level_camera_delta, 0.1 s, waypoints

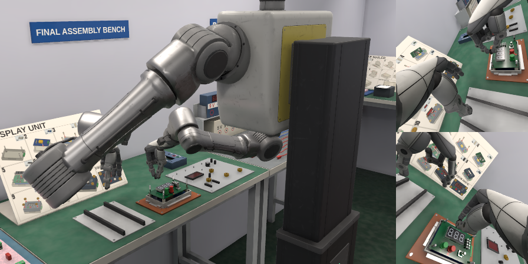R -143 520 1270, -4 100 4, -72 -5 69, 0, tips 17 40 134, 17 61 135, 7 48 68, -11 46 60. L -275 510 1203, 0 100 0, -3 0 -100, 84, tips 11 -1 133, 26 -101 135, 7 -101 135, -11 -43 71. Base. Camera 1418, 0 28 96, 100 0 0

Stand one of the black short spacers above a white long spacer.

R484504484499495500501t500508497i501492497m500500500r500499500 L501500501500500500501t500501500i500500500m500500500r500500500 B500500500
